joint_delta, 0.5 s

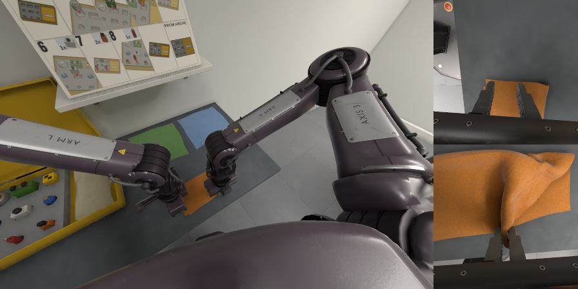R joints 102 25 -123 125 -61 -6 -10, 325 -88 22, 0 0 -100, 27 -96 0, 9. L joints 111 20 -125 129 -57 -1 117, 311 74 46, 0 0 -100, 97 25 0, 34. Torso joints 655. Base. Head -15 52. Camera 128 -20 599, 59 -16 -79, -26 -97 0

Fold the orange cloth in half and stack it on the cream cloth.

R500501500500500500499498 L478478493492505478523500 E501500
